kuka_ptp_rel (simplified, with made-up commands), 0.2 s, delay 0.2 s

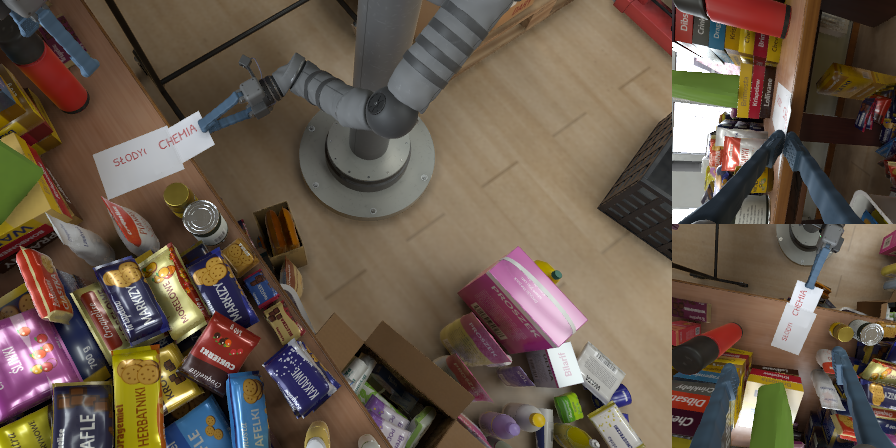R joints 99 48 -79 81 146 -139 90, 584 -343 1119, 0 0 -100, 5 100 0, 124. L joints 57 -6 -125 84 -5 -90 -125, 470 -224 779, 84 -51 -18, -15 9 -98, 0. Camera 799 332 1824, -26 -15 -95, -52 85 1

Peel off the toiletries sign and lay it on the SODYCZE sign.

R: PTP_REL {A1 -0.05, A2 0.00, A3 0.03, A4 -0.08, A5 -0.04, A6 0.00, A7 -0.09}
L: PTP_REL {A1 3.29, A2 0.52, A3 2.81, A4 3.38, A5 3.21, A6 0.13, A7 -2.94}
L: GRIP(0.3)
